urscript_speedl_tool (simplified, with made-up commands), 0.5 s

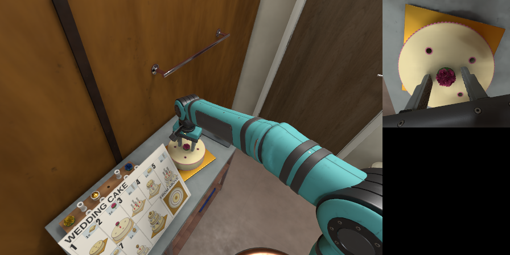R 17 685 539, 1 100 0, -91 1 41, 52. Camera 763, 4 72 69, 100 -6 0

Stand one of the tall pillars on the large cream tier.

speedl(in_tool([0.041, 0.051, -0.093, 0.00, 0.14, -0.05]), a=5)
rq_move(149)
